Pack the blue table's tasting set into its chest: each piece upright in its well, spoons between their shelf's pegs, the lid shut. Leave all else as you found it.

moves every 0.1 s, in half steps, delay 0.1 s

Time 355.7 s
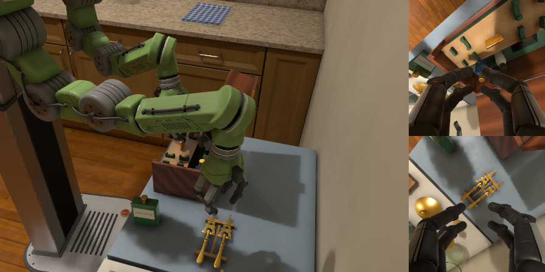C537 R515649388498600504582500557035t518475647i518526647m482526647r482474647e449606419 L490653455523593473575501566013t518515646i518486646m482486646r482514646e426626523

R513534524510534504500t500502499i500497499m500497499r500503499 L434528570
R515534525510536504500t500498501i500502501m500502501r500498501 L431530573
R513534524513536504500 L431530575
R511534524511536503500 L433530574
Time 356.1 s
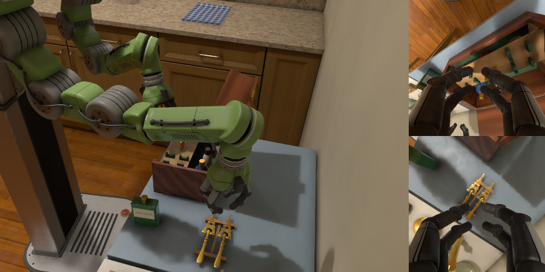C537 R518657393495599512594500535023t518480645i518519645m482518645r482481645e453609419 L476659469523593472575501566013t518515646i518486646m482486646r482514646e412632537

R509534525510536501500 L434530572
R511534527510536501500m500501500 L434530570
R511536527508536500500 L442526564
R508536527507536498500 L451524555
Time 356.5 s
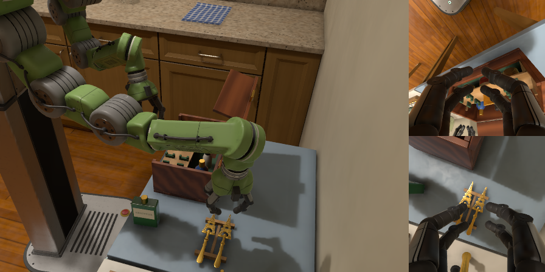C537 R521664399497598522600501508029t518477647i518522646m482522646r482477646e454615418 L462665484523593472575501566013t518515646i518486646m482486646r482514646e397634553

R506534525506532497500 L460518545
R506530522504530498500 L467514535
R505528518503524497500 L478510523
R503524514503518497500 L486506515
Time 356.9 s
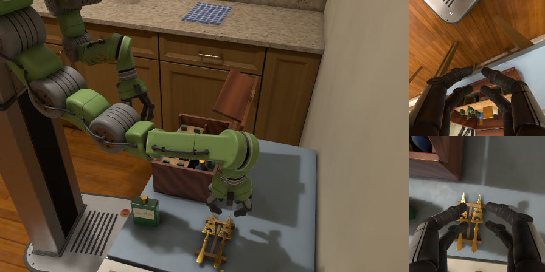C537 R523672404504597526599501483029t518477647i518522646m482523646r482477646e452623420 L453669494523593472575501566013t518515646i518486646m482486646r482514646e387633564

R500520508501512499500 L493502507
R499514504500506500500 L496502504
R497508503
R499502501
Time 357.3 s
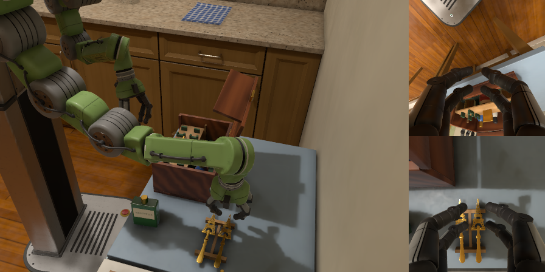C537 R524677406507596527596501473029t518477647i518522646m482523646r482477646e450626421 L451670496523593473576501566013t518515646i518486646m482486646r482514646e385633566

hold
R499498501
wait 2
R499498501500502500500
hold
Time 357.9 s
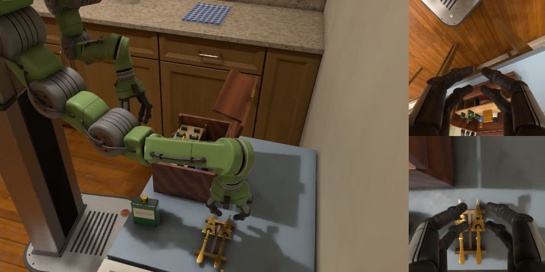C537 R524678406507596526596500473029t518477647i518522646m482523646r482477646e450627421 L451670496523594473576501566013t518515646i518486646m482486646r482514646e385633566

L497500500
hold
hold
R499514499500500497500
R500530497
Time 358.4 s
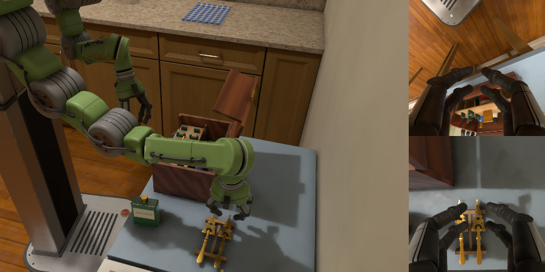C537 R524678406507596526596501473029t518477647i518522646m482523646r482477646e450627421 L451670495523594473575501566013t518515646i518486646m482486646r482514646e385633566

R499540499
R500540500
R497534500
R497522500
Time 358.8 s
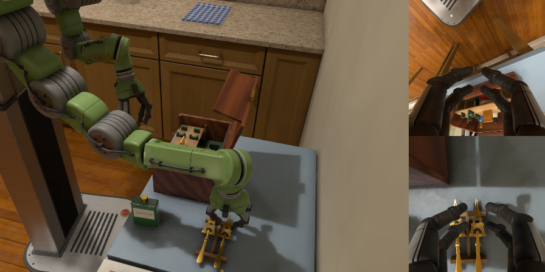C537 R524686406508596527596500473029t518477647i518522646m482523646r482477646e449628421 L451670495523594473575501566013t518515646i518486646m482486646r482514646e385633566

R499510501
hold
hold
hold
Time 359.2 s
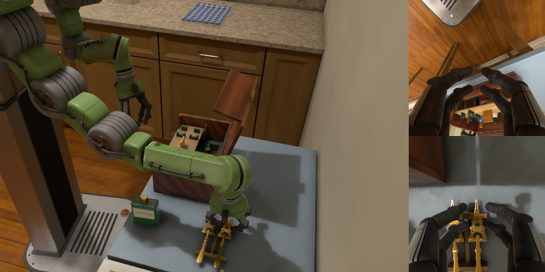C537 R524689406508596527596500473029t518477647i518522646m482523646r482477646e449629422 L451670495523594473575501566013t518515646i518486646m482486646r482514646e385633566

Rm500489499r500511499
Rm500485495r500515495
Rm500485495r500515495
Rm500485494r500515494
Rm500486493r500514493
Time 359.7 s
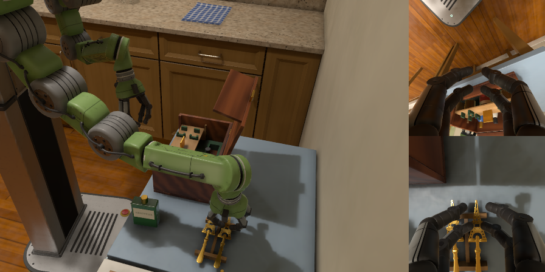C537 R524689406508596526596499473029t518477647i518522646m482513644r482487644e449629422 L451670495523594473576501566013t518515646i518486646m482486646r482514646e385633566

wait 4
R494486500500498500500
R492470500
R483452500501498499500
R472440498500496497500
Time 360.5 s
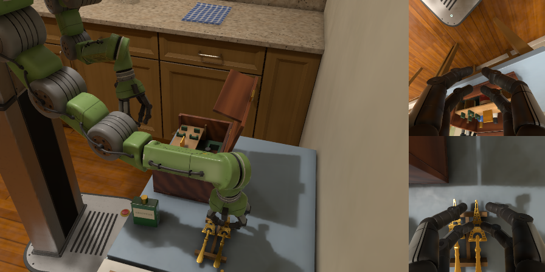C537 R524686406508596526596499473029t518477647i518522646m482513644r482487644e448629422 L451670495523594473575501566013t518515646i518486646m482486646r482514646e385633566

R460434498498494496500
R452430498498492496500
R443430501498490496500
R439432506498490496500e461480510
